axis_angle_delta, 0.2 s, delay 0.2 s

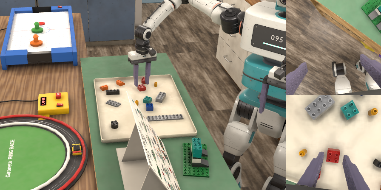R 231 -584 45, 1 0 -100, 88 -48 0, 46. L 414 151 253, 0 0 -100, 0 -100 0, 128. Base. Camera 1664 483 1042, -69 -51 -51, -60 80 2

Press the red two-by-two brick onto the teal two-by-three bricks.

right position: -0.1 0.0 -2.0
left position: 0.0 0.0 0.0
base: 0.0 0.0 0.0
